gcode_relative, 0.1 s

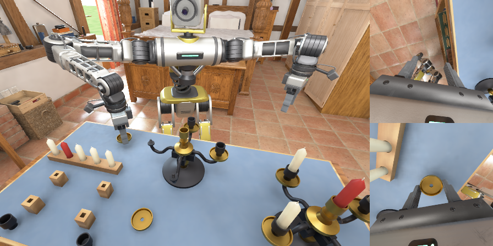R 362 -285 61, 0 0 -100, -95 -32 0, 55. L 370 340 166, 0 0 -100, 66 -75 0, 67. Base. Camera 889 -120 488, -80 10 -59, 12 99 1

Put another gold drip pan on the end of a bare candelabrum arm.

T1 G91 G1 X11.3 Y11.4 Z15.8 A0.0 B0.0 C0.0 S44.9
